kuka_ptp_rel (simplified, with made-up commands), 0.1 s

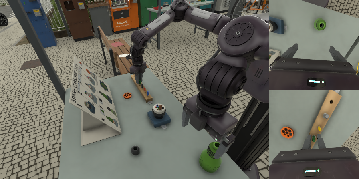R joints 115 43 -131 83 -69 20 -5, 551 -324 58, 0 0 -100, -74 -67 0, 21. L joints 143 42 -130 113 -76 34 172, 444 220 204, 0 0 -100, -36 93 0, 110. Torso joints 703. Base. Camera 633 435 583, -5 -79 -62, -99 13 -9

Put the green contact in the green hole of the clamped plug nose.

R: PTP_REL {A1 -0.03, A2 -0.04, A3 0.06, A4 0.05, A5 0.00, A6 -0.03, A7 0.10}
